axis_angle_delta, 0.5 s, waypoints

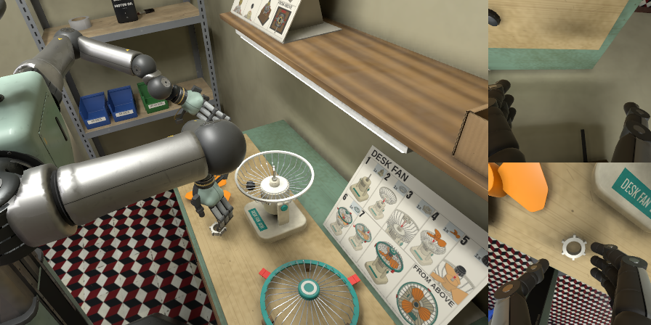R 423 47 79, -1 1 -100, 58 -81 -1, 66, tips 0 -42 145, 23 41 147, 0 41 147, -23 41 147. L 572 373 256, 76 10 -64, -4 99 12, 126, tips 0 92 134, 23 -91 135, 0 -90 136, -23 -90 136. Base. Camera 310 -695 850, 24 76 -61, 92 -37 -10

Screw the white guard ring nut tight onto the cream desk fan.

right position: 1.1 -0.4 -4.1; rotation: 0.36 -0.37 -0.86 0.7; gripper: 6.6; index: 0.0 0.0 0.0; middle: 0.0 0.0 0.0; ring: 0.0 0.0 0.0
left position: 0.0 0.3 -0.1; rotation: 0.86 -0.35 -0.37 1.0; thumb: 0.0 0.0 0.0; index: 0.0 0.0 0.0; middle: 0.0 0.0 0.0; ring: 0.0 -0.1 -0.1
base: 0.0 0.0 0.0
